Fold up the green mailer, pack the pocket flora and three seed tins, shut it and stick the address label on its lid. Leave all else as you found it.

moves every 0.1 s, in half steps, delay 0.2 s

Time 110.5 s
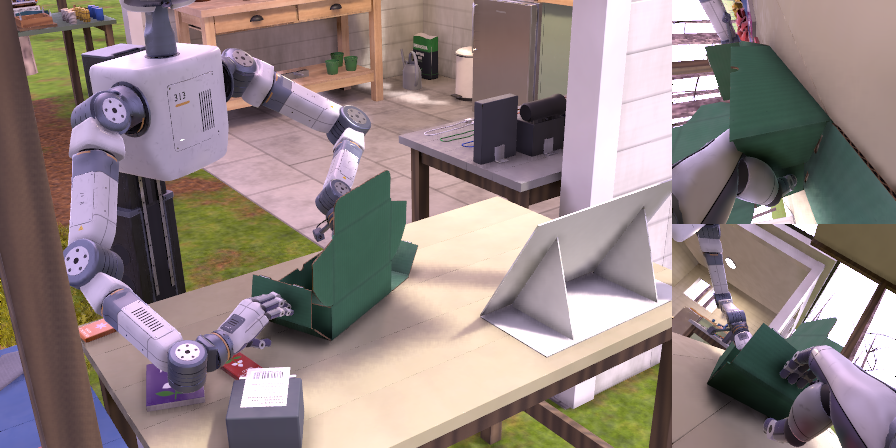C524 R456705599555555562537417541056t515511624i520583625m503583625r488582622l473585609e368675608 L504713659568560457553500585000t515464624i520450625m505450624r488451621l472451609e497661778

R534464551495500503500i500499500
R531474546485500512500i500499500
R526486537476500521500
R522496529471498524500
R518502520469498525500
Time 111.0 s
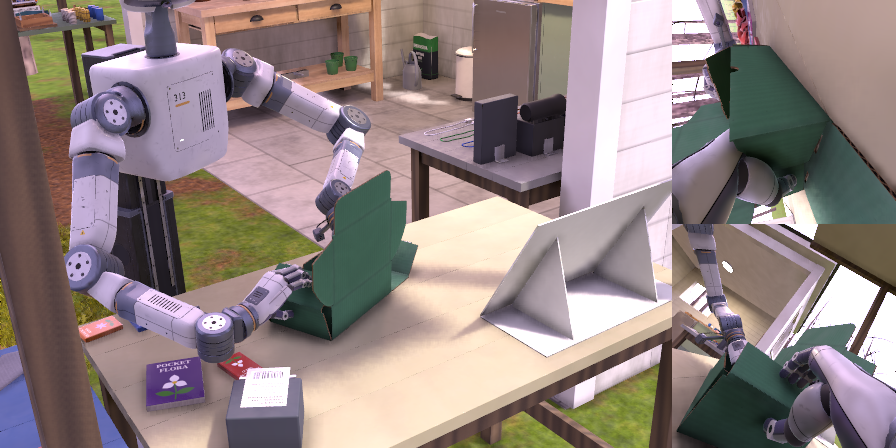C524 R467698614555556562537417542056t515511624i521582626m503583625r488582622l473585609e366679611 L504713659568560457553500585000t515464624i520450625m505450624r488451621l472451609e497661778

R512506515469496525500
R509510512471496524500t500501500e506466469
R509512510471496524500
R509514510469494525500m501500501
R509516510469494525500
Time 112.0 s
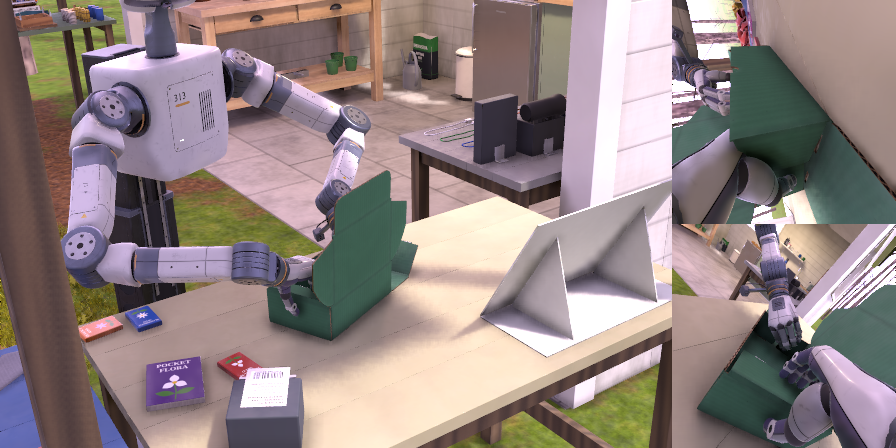C524 R471704620517596522558472576056t515511624i521582625m504583626r488582622l473585609e371665600 L504713659568560458553500585000t515464624i520450625m505450624r488451621l472451609e497661778

hold
R500502500498500501500
hold
hold
R499504498497500495500t500502500i500498500r500498500l500498500
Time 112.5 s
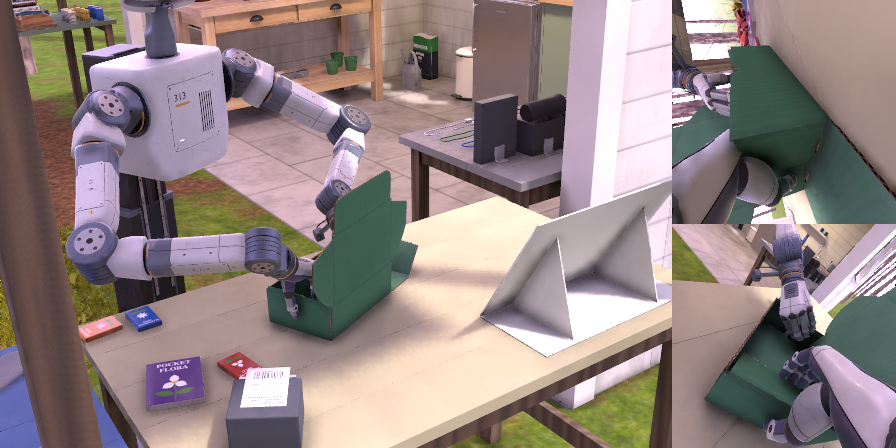C524 R471706621508599511559486580056t515511624i521583625m504582625r488582622l473585609e375663599 L504713659568560458553500585000t515464624i520450625m505450624r488451621l472451609e497661778

R497508497491502490500t500505500i500495500r500495500l500495500
R495508495488502487500
R495508497488502485500t500506500i500497500m500498500r500496500l500496500
R495508497488502485500t501506500
R495508497488502485500t500507499i499496499m500497499r500497500l500497500
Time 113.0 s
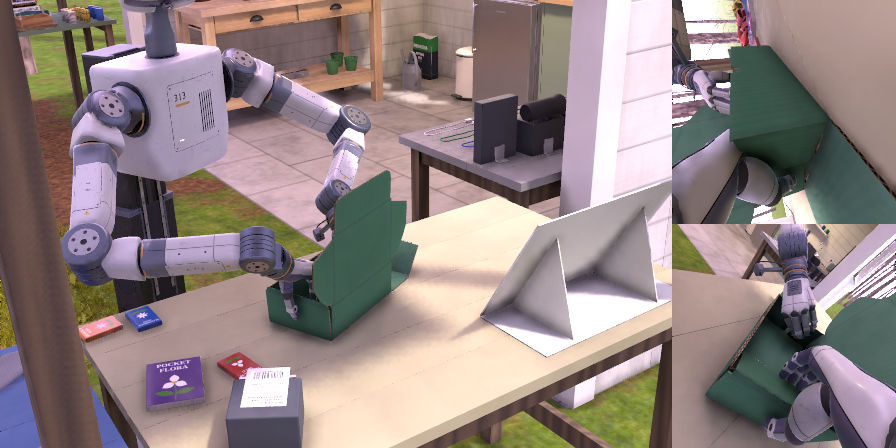C524 R471707620514599506559487580052t515514625i521580625m504582625r488578622l473581609e371663599 L504713659568560457553500585000t515464624i520450625m505450624r488451621l472451609e497661778

R495508495488502487500i499495499m500497499r500497500l500497500
R495508495488502487500t500505499i499494499m500497499r500497500l500497500
R497508495488502485500i500493500m500497500l499497500
R497508495488502485500r500498500
R495508495488502485500i500493500m500498500l500498500 L500500500
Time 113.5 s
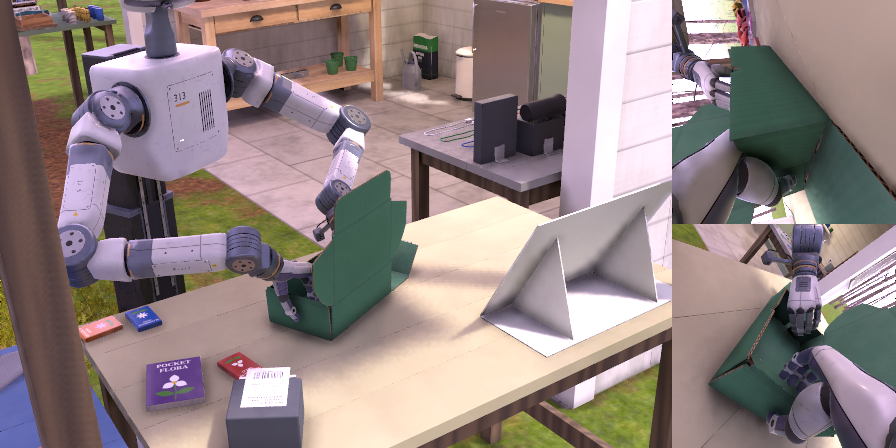C524 R470708619527596495559488580044t515520624i521579625m504578625r488574622l473576609e364664599 L504713659568560457553500585000t515464624i520450625m505450624r488451621l472451609e497661778

R495508495488502485500t500504500i500495500m500498500r500498500l500498500 L500496500
R494510493488502487500m500498500r500498500 L500496500t502488496
R495508495488500487500t500504500i500496499m500498500r500498500l500498500
R495508497488500485500t500504499i500495499m500497500r500497500l500498500
R495508497488502485500i500495499l500497500
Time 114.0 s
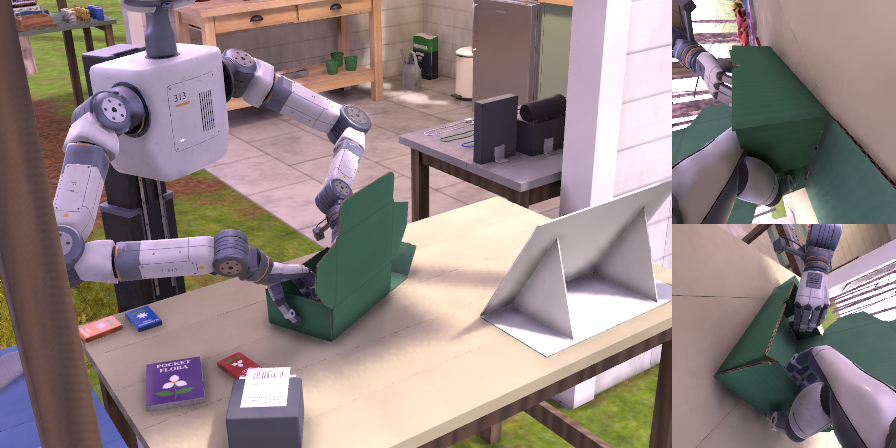C524 R469710618539591484558489580036t515524624i521575625m504575625r488571622l472573609e357664599 L504712659568560458553500585000t515464624i520450625m505450624r488451621l472451609e497661778

R495508495488502485500t501504499i500494499m500498500e477496500
R495510495488502487500t501504500m500498500r500499500
R495520497t501505500i499493500
R498530499t501506499i499492499m500497500r500498500l500499500
R499538498t501507499i500491499m500496500l500498500 Li501508497l501501499
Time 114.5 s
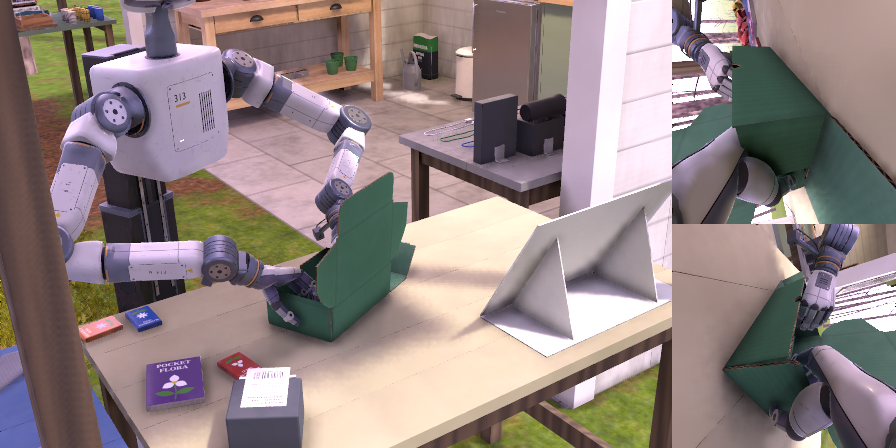C524 R468711616551582474558490581029t515528623i521573625m504572625r488568622l472570609e352664600 L504712659568560458553500585000t515464624i520450625m505450624r488451621l472451610e497661778

R499540498t501509498i500491498m500495499r500497500l500497500
R498542499t502511497r500497499
R498550499t502513497i500492499m500497499l500498500 Li499507497
R498550499500498500500t503513497m500497500r500498499
Rt503514496i500494499l500499500
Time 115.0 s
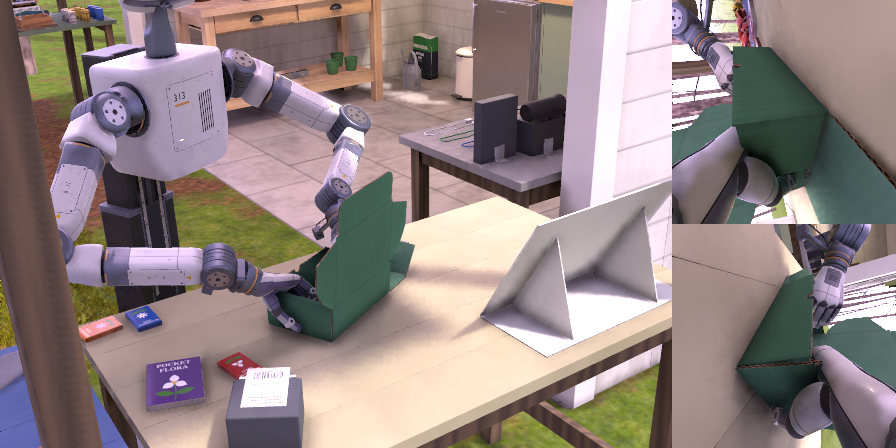C524 R468715616551581473559490580022t514530623i520566624m504567624r488566622l473567609e352666601 L503711660568559457553500585000t516464624i522451625m505450624r488451621l473451609e497661778

Rt504516496i500494499m500497500l500498500
Rt505517495i500493498m500497499l500497500 L505504495
Rt505518494i500493498m500497499
R500534500t505520494i500493498m500497499r500499500l500498500 L505502495
R500520500i500493498 L505500495
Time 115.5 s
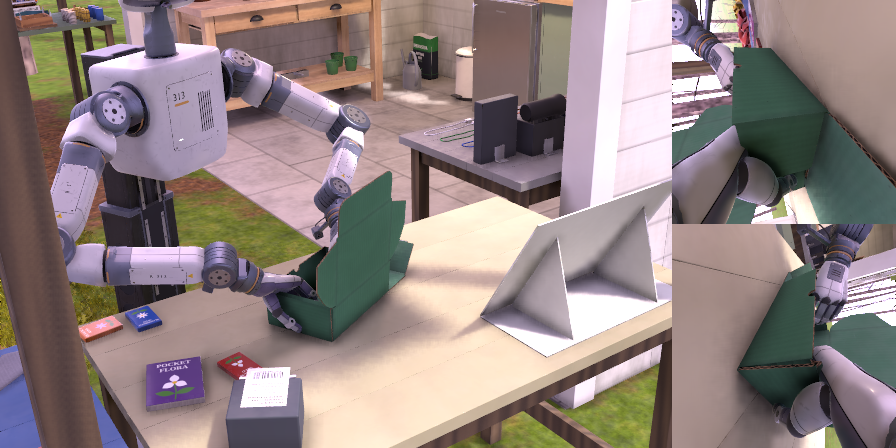C524 R468716616549583472560491579015t512532623i520561624m504563624r488564621l473565609e352666601 L503711660568559458553500585000t516464624i522451625m505450624r488451621l473451609e497661778

R500504500t506521493i500493498m500497500l500498500
R502492501t506522492i500492498m500496500r500499500l500498500
R503490503t505523491i500491497m500496499l500498500
R502490506t504525490i499490496m500495498r500499500l500497500
Rt504526489i499489496m500494498r500498500l500498500 Lr500503498l500499500
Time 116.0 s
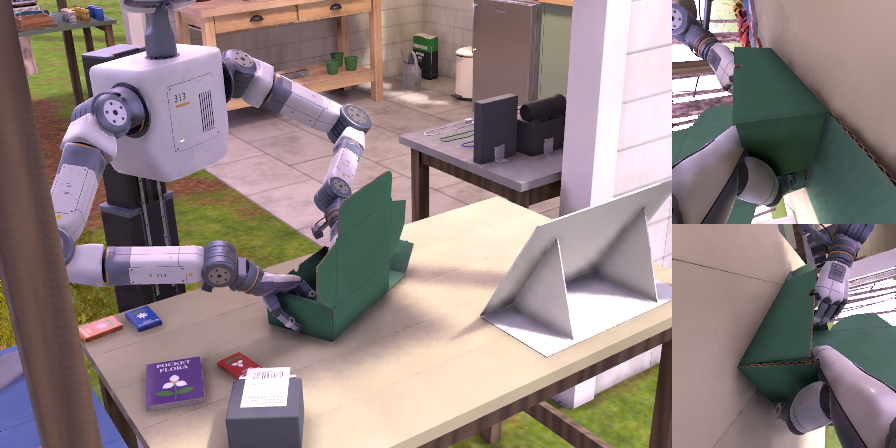C524 R468715616548583471560493579009t513535623i521558624m504560624r488563621l473562609e352665601 L503711660568560458553500585000t516464624i522450625m505450624r488451621l473451609e497661778

R501496504t504527488i499488495l500498499
R501504502t504528487m500494498r500498500l500497499
R501516502t504529486i499488495m500494497r500498500
R499524502t504530485i499488495m500494497l500498500
R499532502t504531485m500494497r500498499
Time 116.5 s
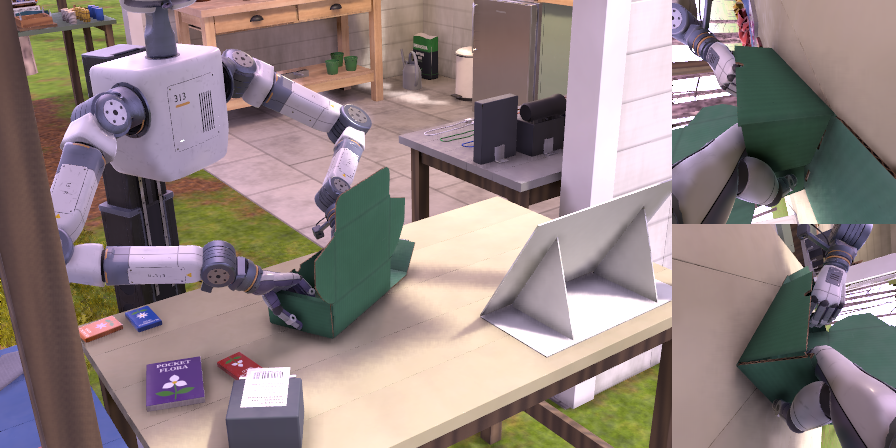C524 R468714616550582472559491580005t514537623i521555623m504557624r488561621l473561609e351665601 L504711659568559457553500585000t516464624i522450625m505450624r488452620l473450609e497661778

R499540502t505532484i500487494m500493497r500497499l501497499
R499548502t506532484l500497499
R496550501
Rl500498500
hold
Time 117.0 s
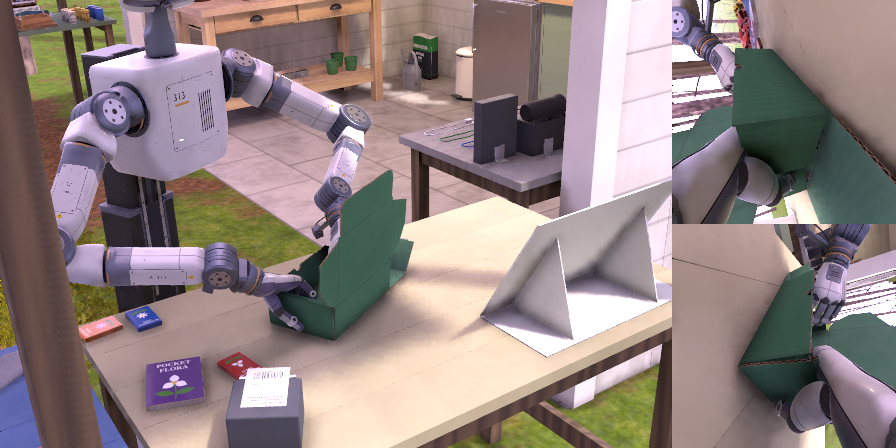C524 R468716616549583474559490580004t513537623i521554623m504557623r488559621l473560609e353666601 L503711660568559457553500585000t516464624i522450625m505450624r488451620l473450609e497660778

hold
hold
hold
L504504493
L506504490
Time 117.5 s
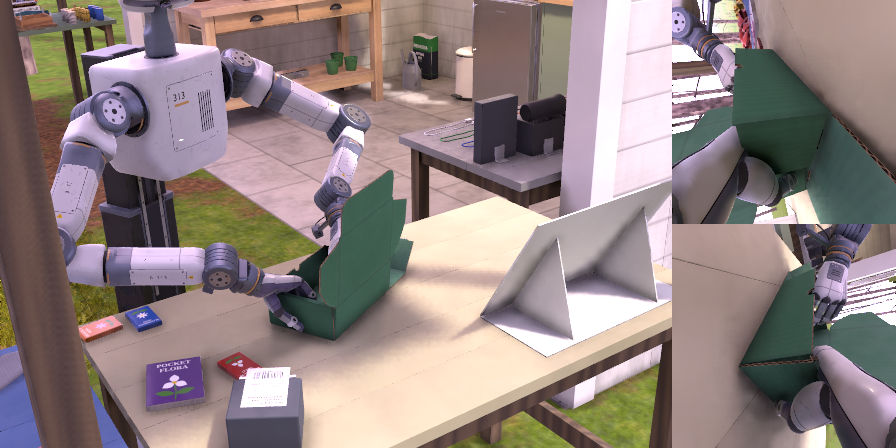C524 R468716616549583474560490580004t512537623i521554623m503557624r488559621l472561610e353666601 L503711660568559457553500585000t516464624i522450625m505450624r488451620l473450609e497660778

hold
hold
R496530501
R498516501t506526489i499490496m501495498r500498500l500497499
R499502502t506522491i499492497m501496498 Lt500489497i498509497m500502499
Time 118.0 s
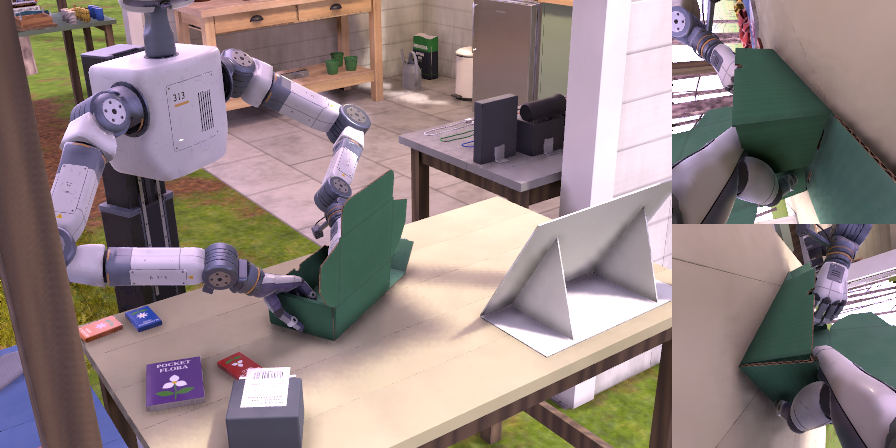C524 R468716616549583473560490580004t512537623i521554623m503557624r488559621l472561610e353666601 L503711660568559457553500585000t516463624i522450625m505450624r488451620l473450609e497661778

R499490502t505519493i500494498m501497499 L503502497
R499490502t504517494i500494498
Rt504516494i500495498m500498499l500499500
Rt503515495i499496498
Rr500499500
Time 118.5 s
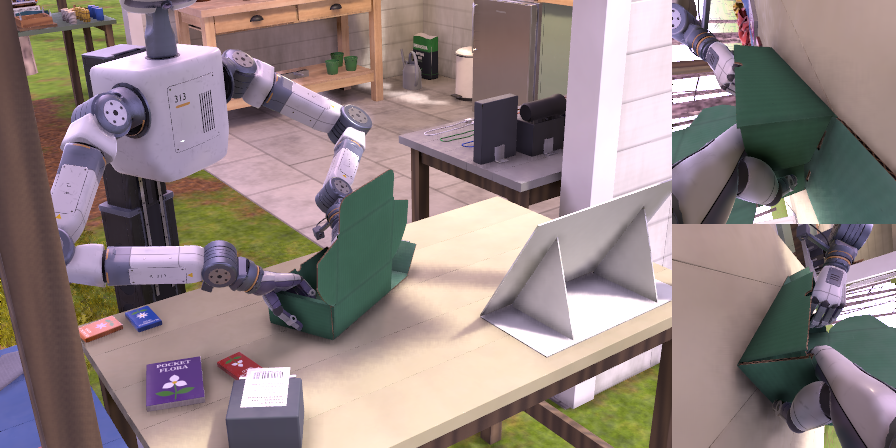C524 R468715616549583473559491580005t513536623i521555624m504557624r488559621l472560609e352665600 L504711659568559457553500585000t515464624i521450625m504450624r488452620l473450609e497661778

R501508502t502514496i500497499m500499500
R501518502
R499526502
R499534502t501514495
R499542502m500499499
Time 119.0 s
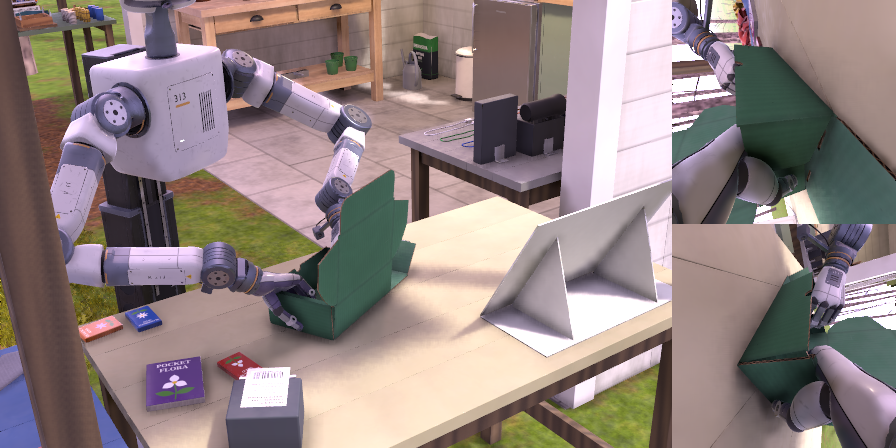C524 R468715616551582473559490580006t514536624i521555624m504557624r488559622l473560610e351665601 L504711659568559457553500585000t515464624i521451625m504450624r488452620l473450609e497661778

R497548503t503513496r500498499l500498499
R496548501
hold
Rl500499500
hold
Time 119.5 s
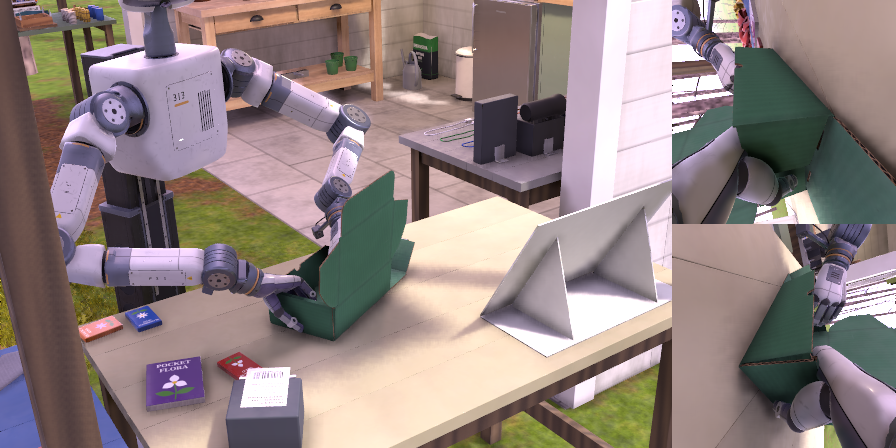C524 R468716616550583474559490580005t512536624i521555624m504557624r487559621l472560609e352666601 L503711659568559457553500585000t516464624i521451625m504450624r488452620l473450609e497660778

hold
hold
Lt500493498i499504498m500501499r500501500
Lt500499500i500501500m500501500r500501500
Lt500502500i500498501m500498500r500498500l500498500
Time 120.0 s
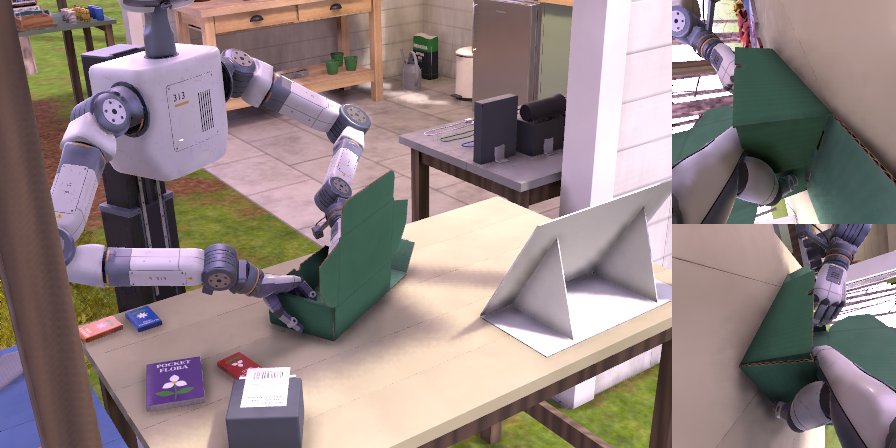C524 R468716616550583474559490580006t512535624i521555624m504557624r487559621l472561609e352666601 L503711659568559457553500585000t516464624i521451625m504450624r488452620l473450609e497661778

Lt500503500i500495501m500495501r500496500l500496500
Lt500508499i501488500m500489500r500491500l499489500
Lt500515499i500481500m500483501r500481501l499484501
Lt500511500i500485501r500484501
Lt499503500i499491500l500491500
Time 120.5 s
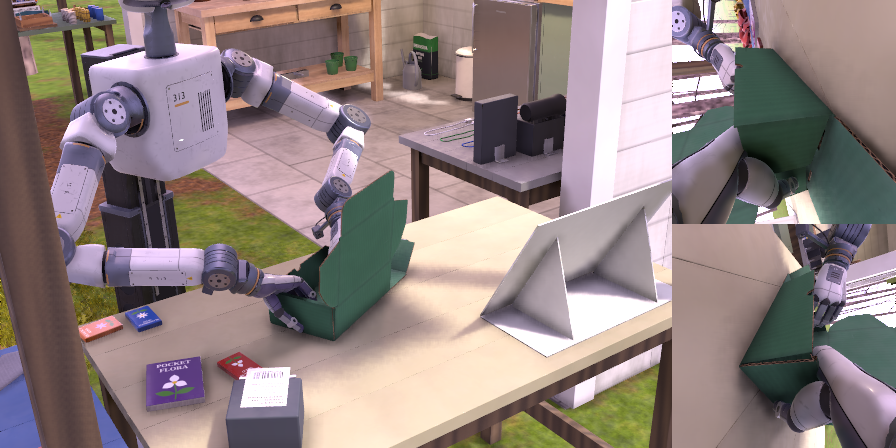C524 R468716616550583474559489580006t512535624i521555624m504557624r487559621l472561609e352666601 L503711659568559457553500585009t516469625i521446626m504445624r488447620l473445609e497661778

Lt499497500m500497500r500496500l500494500
hold
Ll500498500
hold
hold
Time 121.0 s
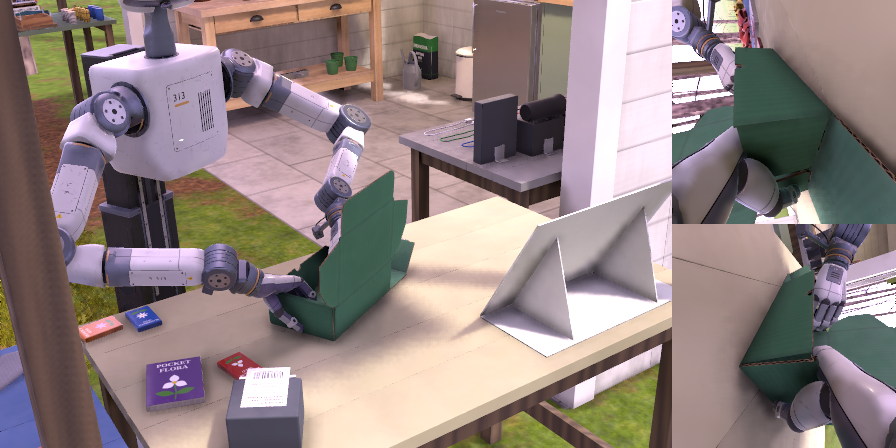C524 R468716616550583474559490580006t512535624i521555624m504557624r487559621l472561609e352666601 L503711659568559457553500585031t515477624i521431626m504431625r488431621l472429609e497661778

hold
L502494499503498503500
L498472509506496509500
R496542501 L496454518508496514500
R496534501 L495444520509496520500
R498526501 L494442518511496528500
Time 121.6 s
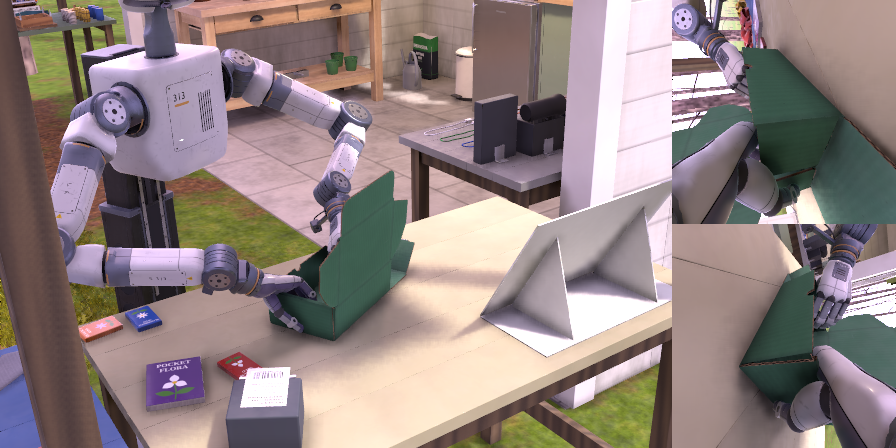C524 R468716616550583474559489580006t512535624i521555624m504557624r487559621l472561609e352666601 L503707661567562460552500586030t515476624i521431626m504431625r488430621l472428609e498658778

R498518501 L496434518514498538500
R498514501 L501438520514502544500e532392510
L510452529511504543500e524390519
R499514502 L517466535508504539500e511412520
Rt503512496 L525476541508504537500e500446533
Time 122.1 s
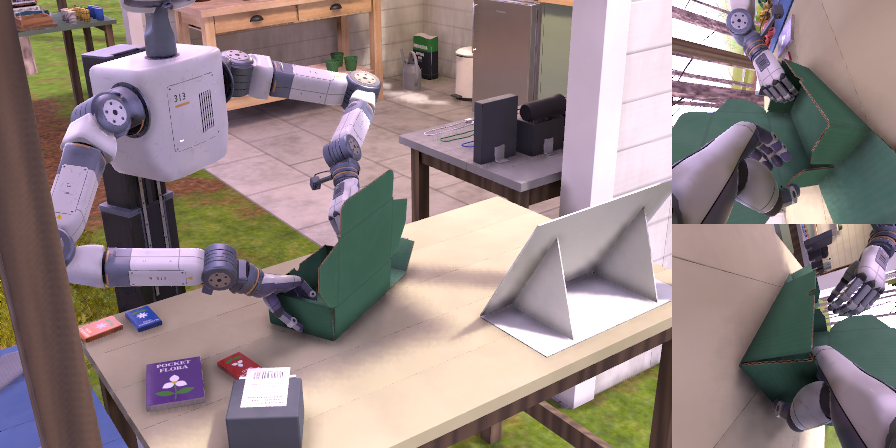C524 R468716616550583474558490581006t513536624i521555624m504558624r487559621l472561609e352665601 L501692667546583468550506586030t515476624i521431626m504431625r488430621l472428609e506638781

L533486547505504536500e490486542
L538494552505506534500e484518548
L540500560503508534500e478540549
L548508572504510540500
L558522586504512548500
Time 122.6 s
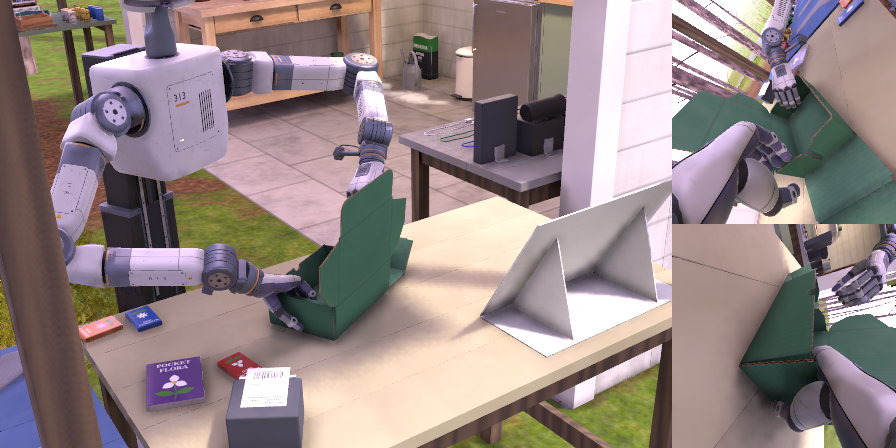C524 R468716616550582474558490581006t513536624i521555624m504558624r487559621l472561609e352665601 L506688678520594471550516585030t515476624i521430626m504431625r488430621l472428609e505628791

L553542575501512543500
L537568552498508533500
L515576519499504519500
L498568492500502508500
L488552476e503522472
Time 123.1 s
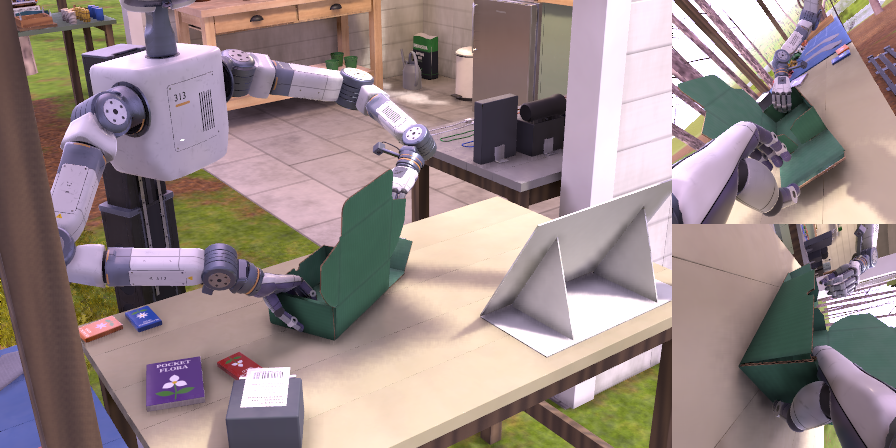C524 R468716616550582474558490581006t513536624i521555624m504558624r487559621l472561609e352665601 L517697697482594472549533581030t515476624i521430626m504431625r488430621l472428609e501639796

L483548474
L489532480
hold
hold
hold
